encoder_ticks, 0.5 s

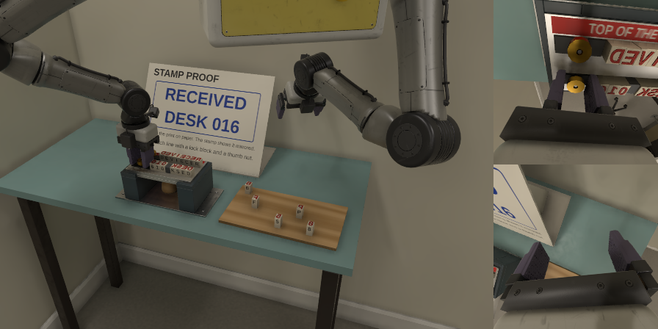R joints -34 1 -24 134 -24 -69 20, 262 -120 961, 57 0 -82, 0 -100 0, 94. L joints 25 65 -85 119 34 -60 -147, 235 314 866, 0 0 -100, -59 -80 0, 32. Torso joints 534. Base. Camera -754 218 1422, 84 -16 -52, -19 -98 0
1667,2064,1771,3572,1777,1264,2275,94,2333,2785,1078,3402,2437,1364,371,32,534,0,0,2048

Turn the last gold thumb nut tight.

1667,2064,1771,3572,1777,1264,2275,94,2307,2800,1124,3434,2446,1337,570,32,534,0,0,2048
